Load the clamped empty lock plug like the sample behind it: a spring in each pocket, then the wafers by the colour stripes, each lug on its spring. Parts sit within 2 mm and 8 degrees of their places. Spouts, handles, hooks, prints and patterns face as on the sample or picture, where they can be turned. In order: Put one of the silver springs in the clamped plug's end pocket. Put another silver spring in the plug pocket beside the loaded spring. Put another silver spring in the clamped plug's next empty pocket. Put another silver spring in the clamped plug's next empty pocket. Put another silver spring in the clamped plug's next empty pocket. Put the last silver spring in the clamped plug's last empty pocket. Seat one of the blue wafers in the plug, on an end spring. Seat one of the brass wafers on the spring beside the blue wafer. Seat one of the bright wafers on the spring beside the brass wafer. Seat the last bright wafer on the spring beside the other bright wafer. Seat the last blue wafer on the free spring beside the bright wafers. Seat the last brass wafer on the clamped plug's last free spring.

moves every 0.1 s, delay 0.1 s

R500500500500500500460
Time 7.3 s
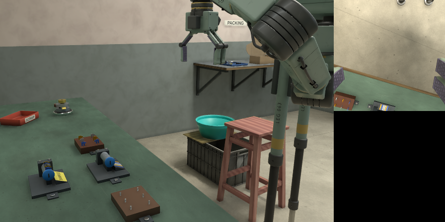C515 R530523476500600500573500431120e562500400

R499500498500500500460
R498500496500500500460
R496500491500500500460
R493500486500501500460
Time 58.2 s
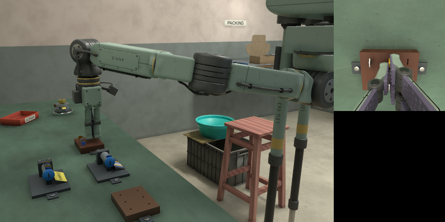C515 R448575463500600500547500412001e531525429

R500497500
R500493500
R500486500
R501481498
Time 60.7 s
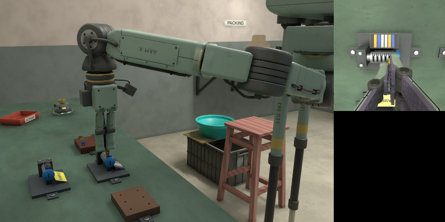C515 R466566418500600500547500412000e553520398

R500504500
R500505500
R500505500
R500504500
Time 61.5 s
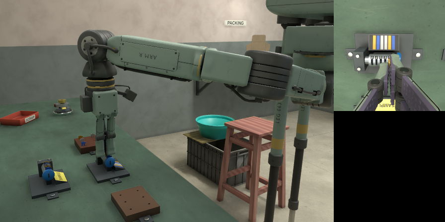C515 R466569418500600500547500412000e553522398

R500500500500500500510
hold
hold
R500498500
R500496499500498500500
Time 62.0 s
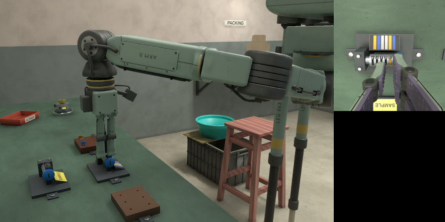C515 R466569418500600500547500412015e553522398

R499493502500492500493
R496492507500482500500
R493493513500467500500
R490495518500453500500
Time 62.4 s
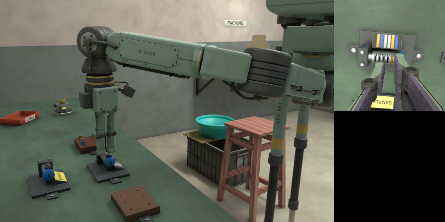C515 R466567419500600500558500419011e553520399

R487496522500445500500
R485497526500442500500
R483498531500440500500
R481500534500440500500
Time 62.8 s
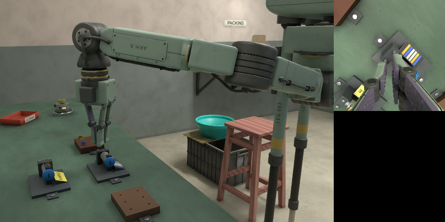C515 R460565428500600500598500480008e547518405

R479501536500441500500
R479502537500440500500
R479503537500440500500
R481504533499441501500
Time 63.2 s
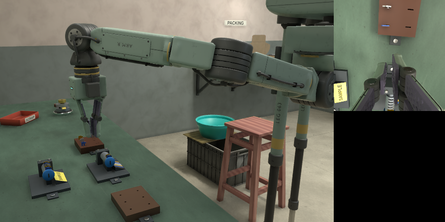C515 R452565443501600500578499563008e538517419

R483506530499440501500
R485507526500441501500
R488510520500446500500
R491512516500453500500
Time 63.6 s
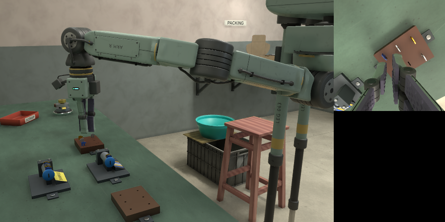C515 R445567456500600500503500600008e531518432

R495514509500468501500
R498513503500482501500
R500510499500492500500
R500505500
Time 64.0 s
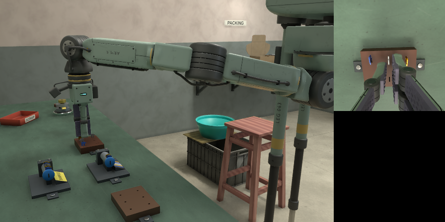C515 R442573460500600500454500589008e529520436

R500503500
hold
hold
hold
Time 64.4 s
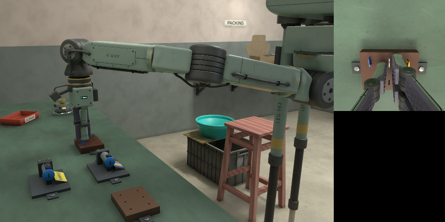C515 R442574460500600500453500588008e529521436

R500500500500500500492
hold
hold
hold
hold
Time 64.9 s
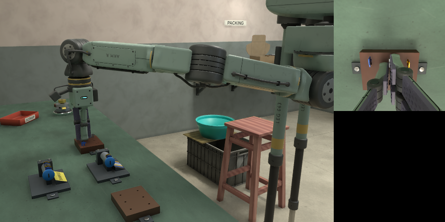C515 R442574460500600500453500588001e529521436

R500498500
R500496500
R500492500
R500489500500502500500
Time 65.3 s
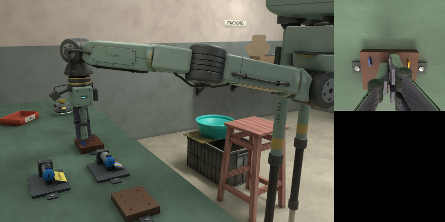C515 R442574460500600500453500588000e529521436

R500485500500508500500
R501482498500517500500
R505482492500532500500
R509484485500545500500
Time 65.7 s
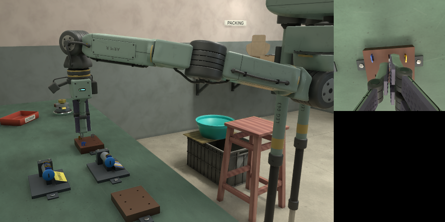C515 R442568460500600500464500593000e529518437

R513488477500553500500
R516492471500557499500
R518495468500558499500
R520496465500559499500
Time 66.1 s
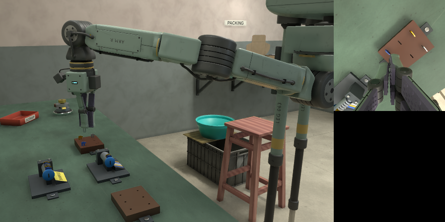C515 R447562451500600500535500594000e533515428

R521497464500559500500
R520499465501559500500
R519500466500560499500
R518501470500559499500
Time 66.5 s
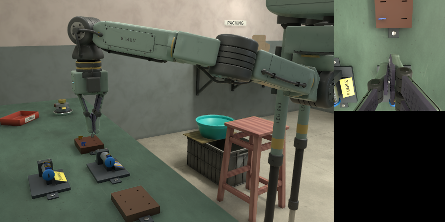C515 R456561436499600500594501535000e542515413

R516502473500559499500
R514503475500558499500
R511503480500555500500
R510504484500550500500
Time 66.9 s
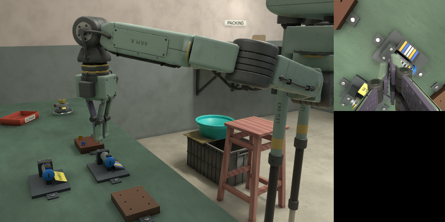C515 R463562425500600500588500453000e549517404

R507506489500537500500
R504507493500524500500
R501506497500511500500
R500505499
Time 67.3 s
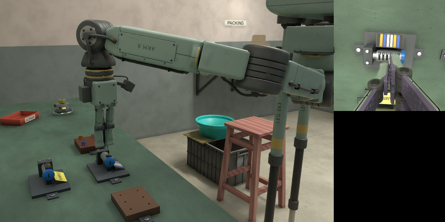C515 R466564419500600500550500413000e552520399

hold
hold
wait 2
R500502500
R500503500
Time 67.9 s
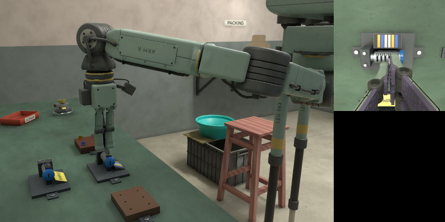C515 R466565419500600500547500412000e552520399

R500504500
R500504500
R500505500
R500505500
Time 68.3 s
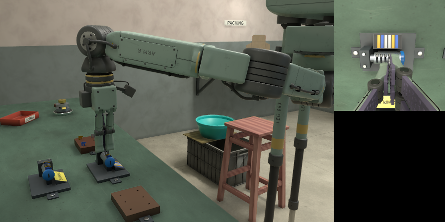C515 R466567419500600500547500412000e552521399

R500505500
R500504500
hold
hold
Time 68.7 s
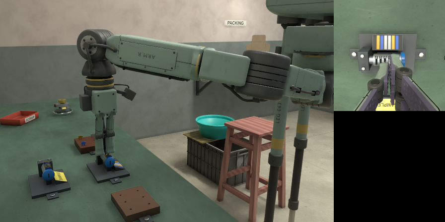C515 R466569419500600500547500412000e553522398

R500500500500500500510
hold
R500500500500500500506
hold
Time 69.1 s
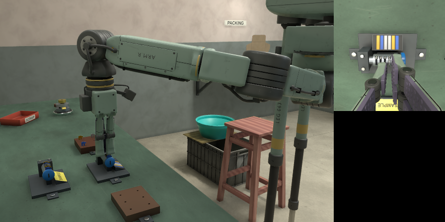C515 R466569419500600500547500412010e552522398

hold
hold
hold
R500498500
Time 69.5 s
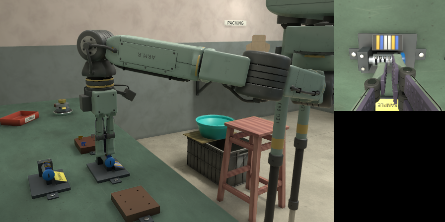C515 R466569419500600500547500412007e553522398

R500495500
R498493505
R495492512
R491492521
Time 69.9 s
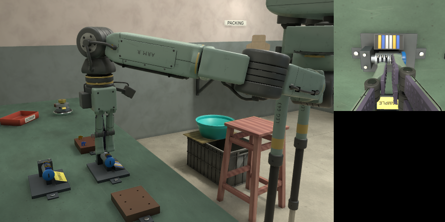C515 R465567420500600500547500412007e552521399

R488494528
R485496537
R482498543
R480500548
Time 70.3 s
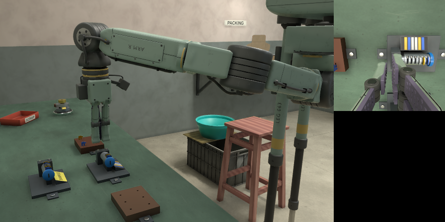C515 R460564433500600500547500412007e546520406

R478502551
R478503550
R479505549
R482508544
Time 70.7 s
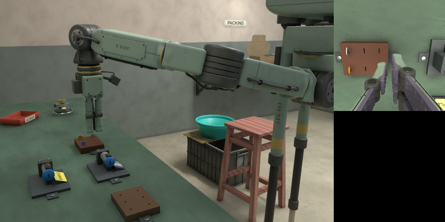C515 R451565454500600500547500412007e535520421

R484510537
R488513527
R493515515
R497515506
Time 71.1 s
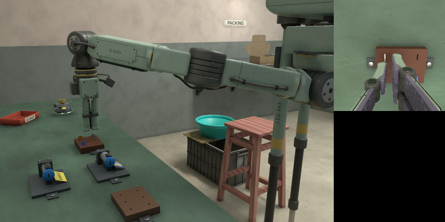C515 R445570468500600500547500412007e528522436

R499512502
R500507500
R500503500
R500501500
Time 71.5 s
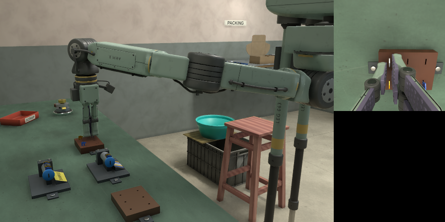C515 R444574469500600500547500412007e528525436

hold
hold
R500500500500500500493
hold
hold
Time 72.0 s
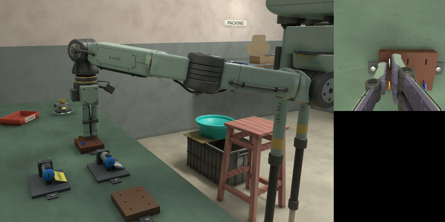C515 R444575469500600500547500412003e528525436

hold
hold
hold
hold
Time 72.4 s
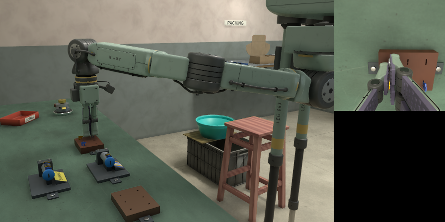C515 R444575469500600500547500412000e528525436

R500498500
R500495500
R500489500
R500482500
R503478494
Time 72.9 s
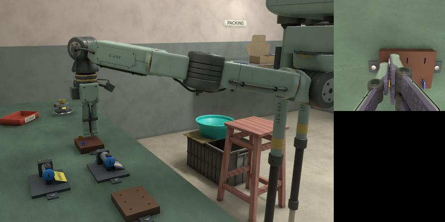C515 R444572469500600500547500412000e528524437

R507478484
R512482470
R517488460
R520493452
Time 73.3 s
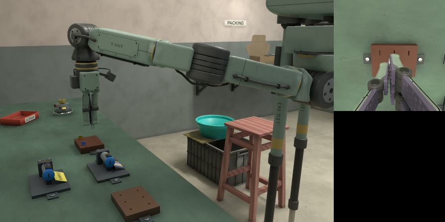C515 R447563463500600500547500412000e531519432

R522495447
R522497447
R522500450
R520502454
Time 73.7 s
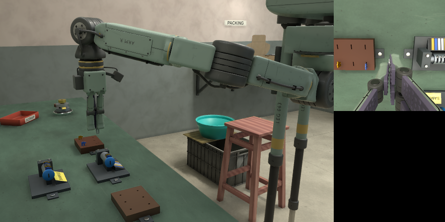C515 R456561442499600500547501412000e540518414

R516503460
R513504467
R510506476
R506508486
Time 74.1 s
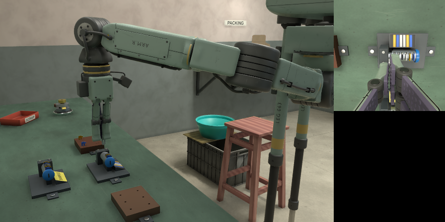C515 R463562425500600501547501412000e549519402

R503508494
R501506499
hold
hold
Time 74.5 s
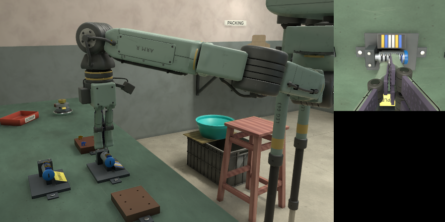C515 R465565421500600500547500412000e552520400

hold
R499501500
R499502500501500500500
R500504499
R500504499
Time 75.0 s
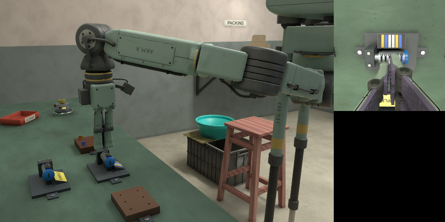C515 R465566421500600501547501412000e551520400

R500505500
R500505501
R500505500
R500504500
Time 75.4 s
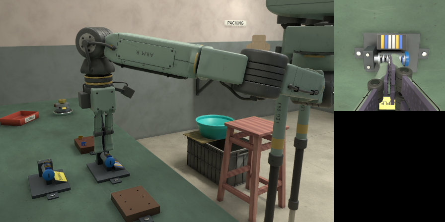C515 R465568421500600501547501412000e552521399

R500503500
hold
hold
R500500500500500500510
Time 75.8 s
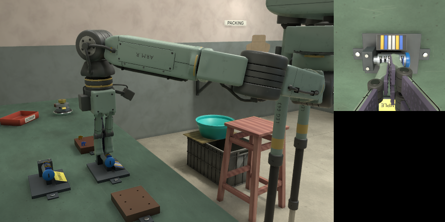C515 R465569421500600501547501412000e552522399

hold
hold
R500499500
R500496499
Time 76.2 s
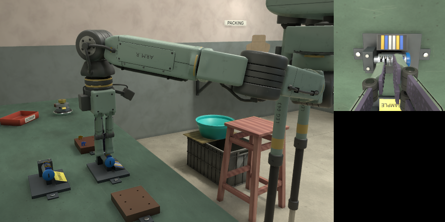C515 R465569421500600501547501412015e552522399

R498493503500500500493
R494491509
R488492516
R483494523500499500500
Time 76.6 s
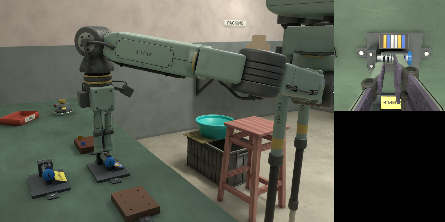C515 R464566422500600501547501412010e550521401

R478496530
R474499535499499500500
R472502538499499500500
R472505538
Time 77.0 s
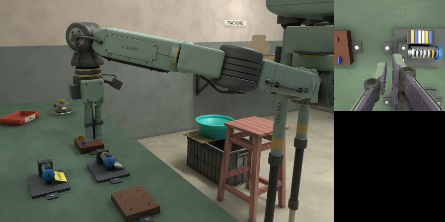C515 R455565434500600501548501412008e541520412

R474509535499499501500
R478512529
R485515520500499501500
R491517511
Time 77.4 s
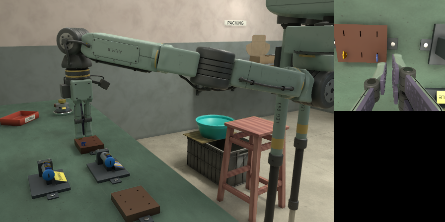C515 R444568449500600500549500413008e531522429

R497516503
R499511501
R500506500
R500503500
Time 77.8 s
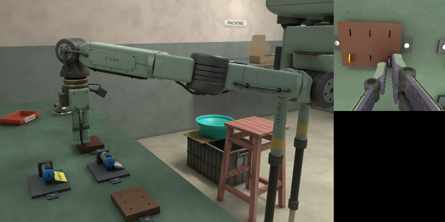C515 R442574452500600500550500413008e529525432

hold
hold
R500500500500500500492
hold
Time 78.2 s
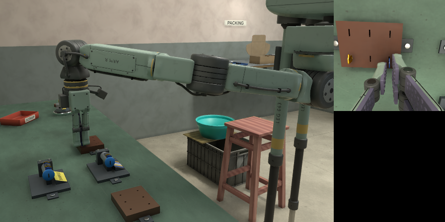C515 R442575452500600500550500413008e529525431

hold
hold
hold
hold
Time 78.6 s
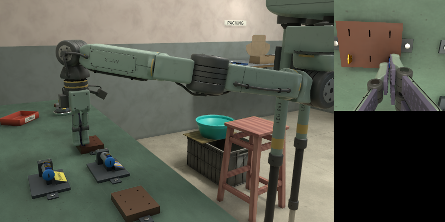C515 R442575452500600500550500413001e529525431

hold
R500499500
R500498500
R500496500
R500495500
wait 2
R499494499
R497494498500500499500
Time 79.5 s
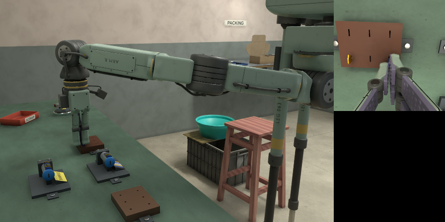C515 R442575452500600500550500413001e529525431

R495494497503499495500
R495494497504499493500
R497495499504499494500
R501495501502500496500e493501546
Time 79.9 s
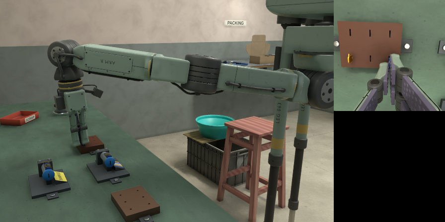C515 R441575451508600505550500413001e526526443

R500494501500500500500e499498510
R500494501498500503500
R503494502497500506500
R504494502497500508500
